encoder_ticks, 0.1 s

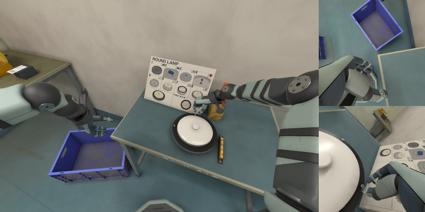R joints 128 25 -1 84 -26 -29 -59, 568 -249 932, -4 4 -100, 61 79 1, 5, tips 12 27 105, 13 51 105, 5 37 61, -8 34 54. L joints 130 54 61 118 69 -18 80, 458 203 1001, 28 -71 -65, 10 -65 75, 56, tips 13 -5 104, 17 -74 105, 3 -74 105, -11 -74 102. Torso joints 722. Base. Camera 135 -5 1455, 68 -5 -73, -7 -100 0
3500,2337,2035,3007,1749,1713,1380,5,12,27,105,13,51,105,5,37,61,-8,34,54,3527,2658,2737,3393,2828,1842,2962,56,13,-5,104,17,-74,105,3,-74,105,-11,-74,102,722,0,0,2048

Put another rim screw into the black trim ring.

3569,2366,1974,3094,1725,1711,1318,5,12,27,105,13,51,105,5,37,62,-8,34,55,3527,2658,2737,3394,2828,1843,2963,56,13,-5,104,18,-74,105,3,-73,105,-10,-74,102,722,0,0,2048
